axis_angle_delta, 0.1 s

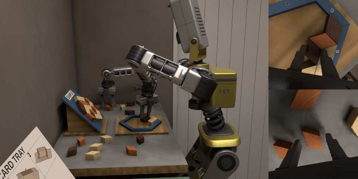R 554 -394 35, 0 0 -100, -100 5 0, 54. L 299 -130 54, 12 -16 -98, -81 -59 0, 32. Base. Camera 240 1313 538, 8 -97 -23, -100 -8 -2

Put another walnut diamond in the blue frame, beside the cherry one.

right position: 0.0 0.0 0.1; gripper: 2.9
left position: 0.0 0.0 0.0; gripper: 4.7
